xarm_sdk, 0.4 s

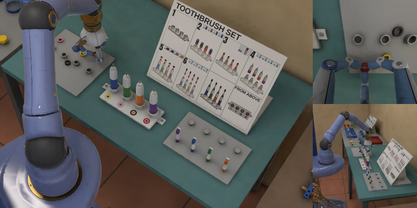R 514 228 888, 0 0 -100, 50 86 0, 16, tips 0 -16 131, 14 8 131, -14 8 131. Base. Camera -285 -560 2186, 48 31 -82, 58 -81 4
arm.set_servo_cartesian([514.0, 227.9, 887.8, -180.0, -0.3, 149.8])
arm.set_gripper_position(97)
arm.move_thumb(0.0, -16.1, 131.5)
arm.move_index(13.9, 7.9, 131.2)
arm.move_middle(-14.1, 8.0, 131.4)
base.move(0.0, 0.0, 0.0)

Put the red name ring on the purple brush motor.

arm.set_servo_cartesian([507.3, 198.3, 952.1, -180.0, -0.3, 149.8])
arm.set_gripper_position(8)
arm.move_thumb(0.0, -8.2, 126.7)
arm.move_index(3.9, 2.6, 124.0)
arm.move_middle(-3.8, 2.6, 123.8)
base.move(0.0, 0.1, 0.0)
